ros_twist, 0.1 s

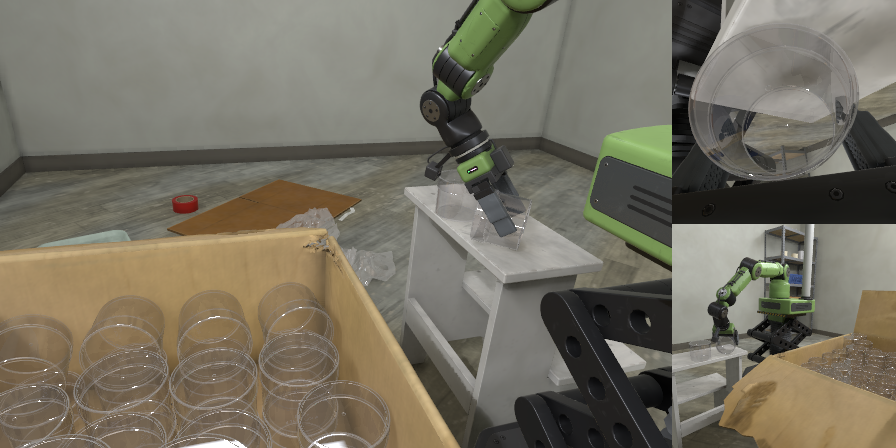R 406 21 555, -43 -44 -79, 72 -70 0, 87. Camera -202 507 859, 87 -25 -42, -27 -96 3

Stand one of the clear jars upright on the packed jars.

twist: {linear: {x: 0.003, y: 0.005, z: 0.107}, angular: {x: 0.15, y: -0.16, z: 0.00}}
gripper: {position: 0.078}
